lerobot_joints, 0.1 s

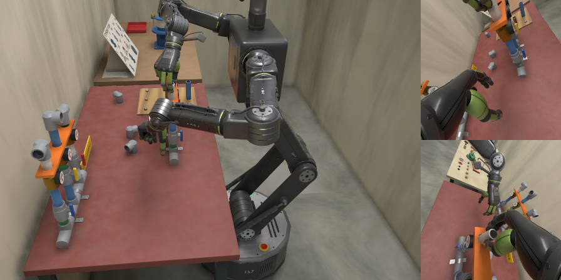R joints 105 16 -86 115 82 -60 42, 343 113 1100, 0 4 -100, 43 90 3, 18, tips 15 32 123, 24 64 125, 6 64 125, -11 43 56, -22 42 51. L joints 82 82 -88 112 112 -56 -42, 398 302 972, -1 -1 -100, -44 90 -1, 64, tips 15 -7 124, 24 -86 125, 7 -86 125, -10 -40 66, -21 -39 60. Torso joints 442. Base. Camera 331 1327 1702, -9 -82 -57, -100 10 2
{"right_j1.pos": 104.8, "right_j2.pos": 16.3, "right_j3.pos": -86.2, "right_j4.pos": 115.4, "right_j5.pos": 82.1, "right_j6.pos": -59.5, "right_j7.pos": 42.1, "right_grip.pos": 18, "right_thumb_x.pos": 15.2, "right_thumb_y.pos": 31.6, "right_thumb_z.pos": 123.5, "right_index_x.pos": 24.1, "right_index_y.pos": 64.0, "right_index_z.pos": 124.7, "right_middle_x.pos": 6.2, "right_middle_y.pos": 64.3, "right_middle_z.pos": 124.6, "right_ring_x.pos": -10.5, "right_ring_y.pos": 43.2, "right_ring_z.pos": 55.8, "right_little_x.pos": -21.9, "right_little_y.pos": 41.6, "right_little_z.pos": 50.7, "left_j1.pos": 82.4, "left_j2.pos": 82.2, "left_j3.pos": -88.0, "left_j4.pos": 112.0, "left_j5.pos": 111.6, "left_j6.pos": -55.9, "left_j7.pos": -42.1, "left_grip.pos": 66, "left_thumb_x.pos": 15.2, "left_thumb_y.pos": -7.3, "left_thumb_z.pos": 124.5, "left_index_x.pos": 23.5, "left_index_y.pos": -86.1, "left_index_z.pos": 125.5, "left_middle_x.pos": 6.8, "left_middle_y.pos": -86.1, "left_middle_z.pos": 125.1, "left_ring_x.pos": -9.9, "left_ring_y.pos": -40.3, "left_ring_z.pos": 65.8, "left_little_x.pos": -21.0, "left_little_y.pos": -39.2, "left_little_z.pos": 59.5, "t1.pos": 442.5, "forward.pos": 0.0, "left.pos": 0.0, "turn_left.pos": 0.0}

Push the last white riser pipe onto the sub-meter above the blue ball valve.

{"right_j1.pos": 104.3, "right_j2.pos": 16.3, "right_j3.pos": -86.7, "right_j4.pos": 115.7, "right_j5.pos": 81.1, "right_j6.pos": -59.3, "right_j7.pos": 42.5, "right_grip.pos": 3, "right_thumb_x.pos": 16.3, "right_thumb_y.pos": 54.6, "right_thumb_z.pos": 114.5, "right_index_x.pos": 21.2, "right_index_y.pos": 52.2, "right_index_z.pos": 120.7, "right_middle_x.pos": 5.8, "right_middle_y.pos": 52.4, "right_middle_z.pos": 119.6, "right_ring_x.pos": -10.8, "right_ring_y.pos": 43.5, "right_ring_z.pos": 55.5, "right_little_x.pos": -21.1, "right_little_y.pos": 40.7, "right_little_z.pos": 51.4, "left_j1.pos": 82.4, "left_j2.pos": 82.2, "left_j3.pos": -88.0, "left_j4.pos": 112.0, "left_j5.pos": 111.6, "left_j6.pos": -55.9, "left_j7.pos": -42.1, "left_grip.pos": 67, "left_thumb_x.pos": 15.2, "left_thumb_y.pos": -7.4, "left_thumb_z.pos": 124.5, "left_index_x.pos": 23.5, "left_index_y.pos": -85.8, "left_index_z.pos": 125.5, "left_middle_x.pos": 6.8, "left_middle_y.pos": -85.8, "left_middle_z.pos": 125.1, "left_ring_x.pos": -10.0, "left_ring_y.pos": -40.2, "left_ring_z.pos": 65.7, "left_little_x.pos": -21.2, "left_little_y.pos": -39.2, "left_little_z.pos": 59.3, "t1.pos": 442.5, "forward.pos": -0.2, "left.pos": 0.0, "turn_left.pos": 0.0}
